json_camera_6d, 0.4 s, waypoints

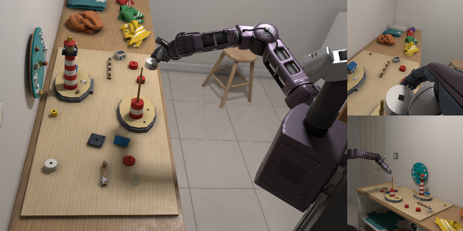R -78 -198 1343, -63 57 52, 5 -64 76, 43, tips 13 10 105, 20 65 105, 5 66 106, -8 35 47, -18 35 43. Base. Camera 1032, 17 -75 -64
{"arm": {"position": [-0.078, -0.198, 1.343], "rotation": [-0.771, -0.513, -0.378, 0.052, -0.643, 0.764], "gripper": 0.043, "thumb": [0.013, 0.010, 0.105], "index": [0.020, 0.065, 0.105], "middle": [0.005, 0.066, 0.106], "ring": [-0.008, 0.035, 0.047], "little": [-0.018, 0.035, 0.043]}, "base": [0.000, 0.000, 0.000]}

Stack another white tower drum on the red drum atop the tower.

{"arm": {"position": [-0.111, -0.197, 1.348], "rotation": [-0.771, -0.513, -0.377, 0.054, -0.642, 0.764], "gripper": 0.029, "thumb": [0.014, 0.024, 0.104], "index": [0.019, 0.058, 0.105], "middle": [0.005, 0.059, 0.104], "ring": [-0.008, 0.036, 0.047], "little": [-0.018, 0.036, 0.043]}, "base": [0.000, 0.000, 0.000]}
